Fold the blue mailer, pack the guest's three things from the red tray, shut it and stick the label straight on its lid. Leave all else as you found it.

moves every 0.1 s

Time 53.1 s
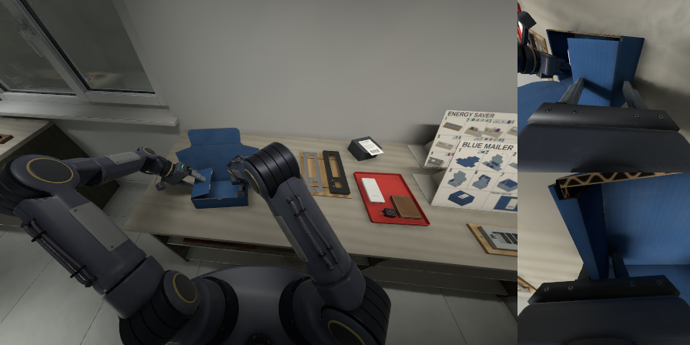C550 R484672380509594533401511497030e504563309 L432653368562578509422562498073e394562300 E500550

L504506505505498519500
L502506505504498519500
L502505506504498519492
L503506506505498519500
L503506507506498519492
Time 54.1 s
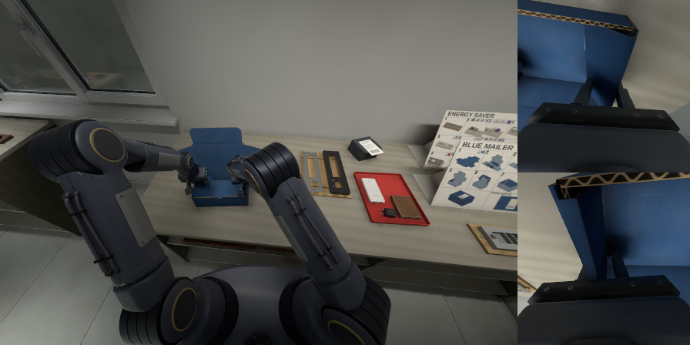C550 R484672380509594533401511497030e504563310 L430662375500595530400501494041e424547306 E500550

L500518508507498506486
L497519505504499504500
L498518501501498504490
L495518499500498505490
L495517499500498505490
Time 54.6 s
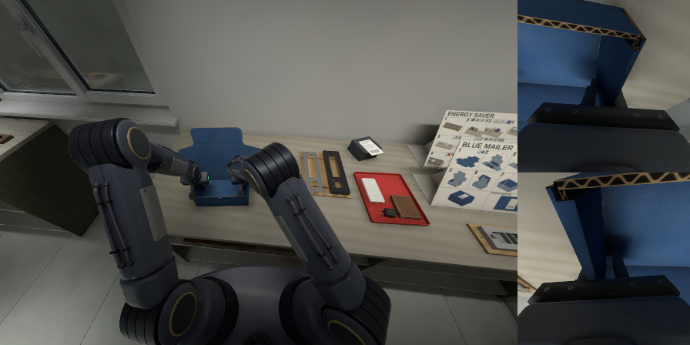C550 R484672380509594533401511497030e504563310 L427668377493593536400496492024e432549312 E500550

L494513498499498505489
L495510498499497504500
hold
hold
L498506498499498502496
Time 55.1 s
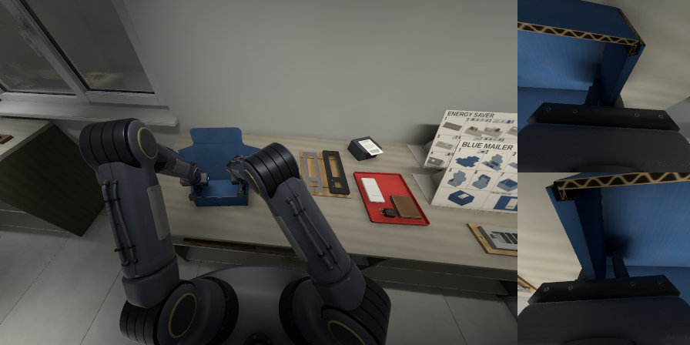C550 R484672380510594533401511497030e503563310 L426670377490593536401493491016e434550313 E500550

hold
hold
L497506498499498503500
L496506498499498504500
hold
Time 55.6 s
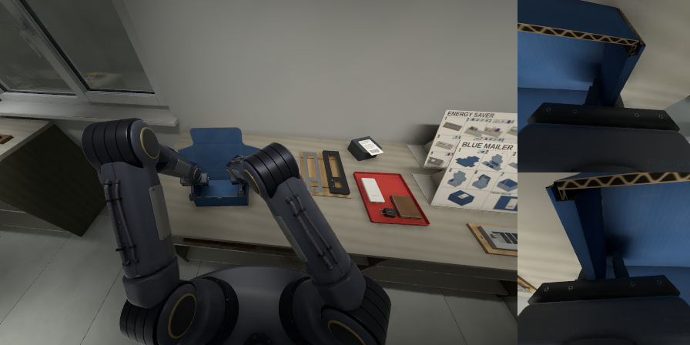C550 R484672380510594533401511497030e503563310 L425670377489593536401491492016e435550314 E500550

L496505498
hold
hold
L498508498499500503500
L499511498499502503500
L500514498
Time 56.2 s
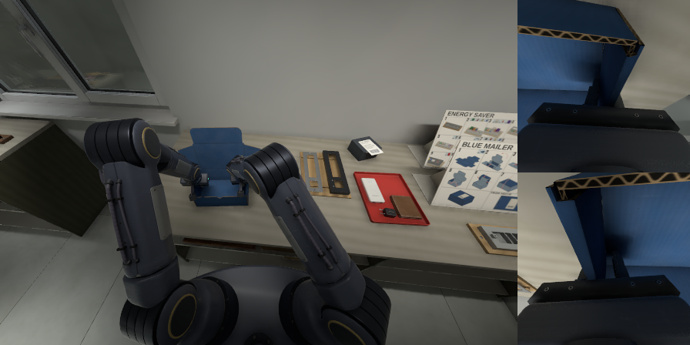C550 R484672380510594533401511497030e503563310 L425670377489593536401491493016e436550314 E500550

R501506500502501500503 L499517498
R502495500500503500500 L499519498
R503480500498504501500 L499520499500499501513
R502463498494502504500
R502454493490500506500 L499517499
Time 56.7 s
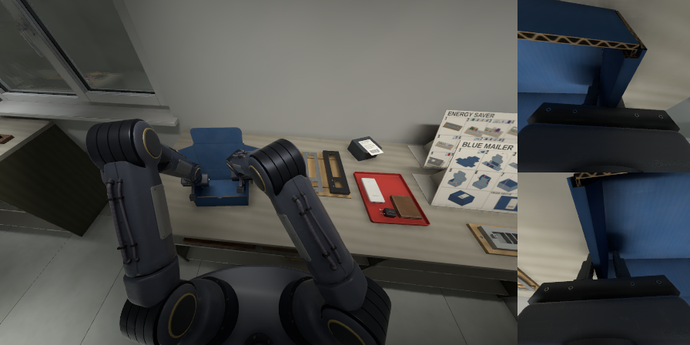C550 R484667380510595530400510500033e508559310 L426671377489593534401490494018e435551315 E500550

R508454490488499507500
R516461490488499506504
R533476494492500504500
R547490497496500502504 L500514500
R555499498498501500500 L500504500
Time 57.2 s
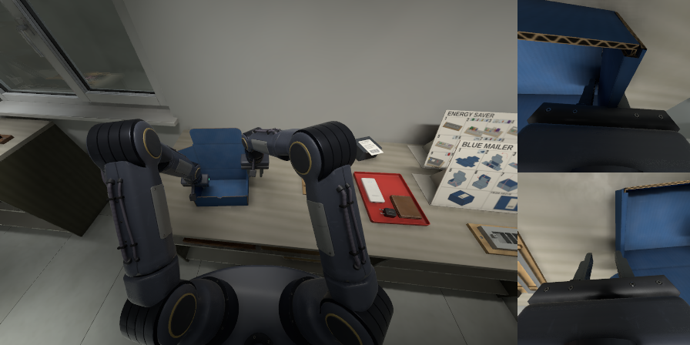C550 R497649376500599513400500499041e527549309 L425672377488594533401490494030e435551315 E500550

R556500498498501500503 L501491500502500501503
R555499497498501500500 L501474499498501498500
R556498496499501500504 L500458496492501495500
R556498496499501499500 L498449494488503493500
R556500497499501499504 L499451493487506493507
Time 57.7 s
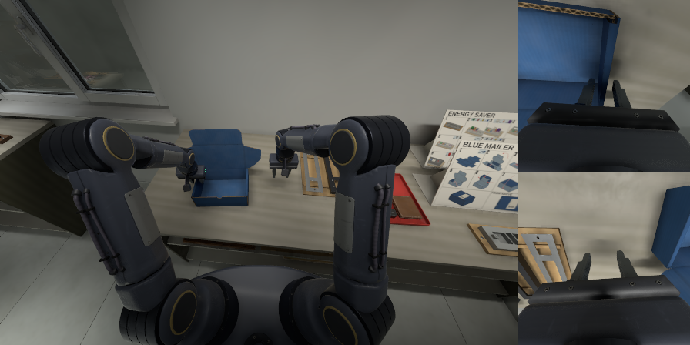C550 R525648374500599510400500500048e543544307 L426657375494597524400495497033e426545305 E500550

R556500498498501500500 L496463494491511495500
R557500498498501500504 L493475495494516498507
R557499498498501500500 L490484495497519501500
R555500498499501500503 L490487495498519502507
R556500498499501500500 L489489495499520502500
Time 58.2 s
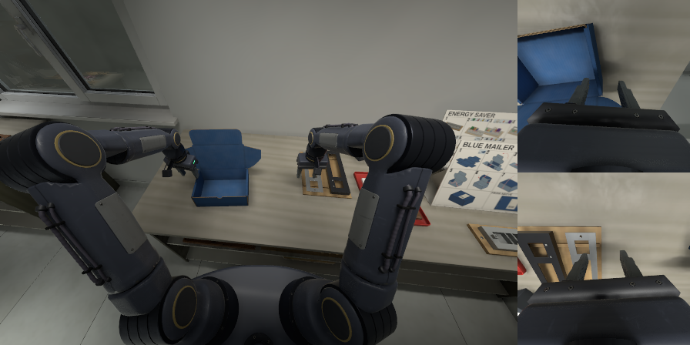C550 R554648373500600507400500502059e558544305 L422644372501599514403498524054e419543298 E500550

R556500497499501500504 L490489496499520502507
R556499497499501499500 L489489496498520502500
R555499497499501499504 L490489496498519501507
R556499497498501500500 L489489495499520501500
R556500498498502500504 L489489495499520502507
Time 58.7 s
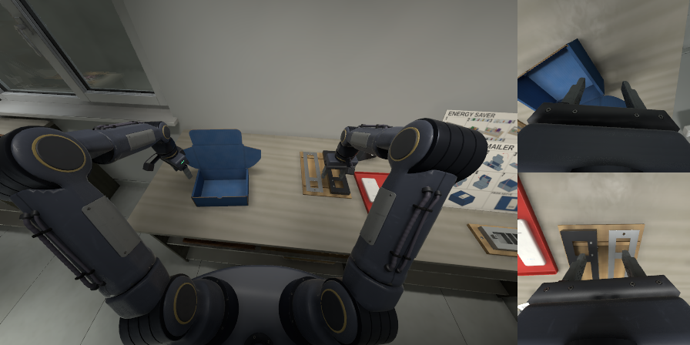C550 R582648372500600505400500504067e570546304 L416639371503599510417497556068e414543295 E500550

R555500498 L490489495499519502500
R554500497499501500503 L490489495499519502507
R554499497499501500500 L489489495499519502500
R556499497499501500504 L489488495498520502507
R556499498499501499500 L490489496498520501500
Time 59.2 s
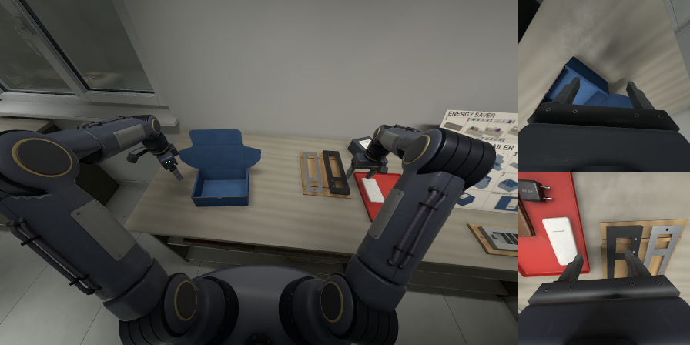C550 R611648371500600502400500506078e581553306 L411633369503600507442496581089e412543293 E500550

R555501497498501499504 L489489496499520501507
R553503498 L489489495499519502500
R549509497499501500500 L488489495499519502507
R534523498 L489489495499520502500
R516534498 L489489495499520502507
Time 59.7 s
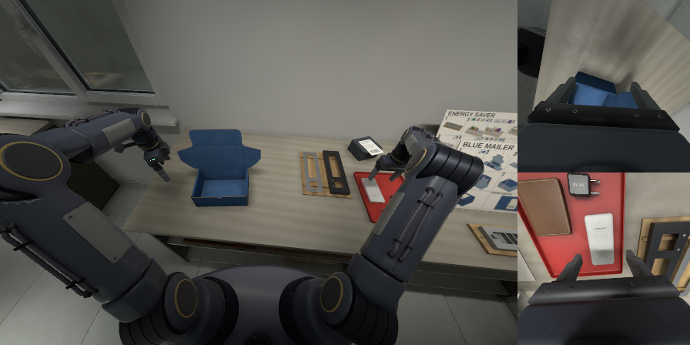C550 R634650370500600500400500507082e592566310 L406628367502600504470497595103e409543291 E500550

R504526499 L489488495498520502500
R500509499 L489489496499518501500
L492494497499511501500
L497498498
L500500499500501500500
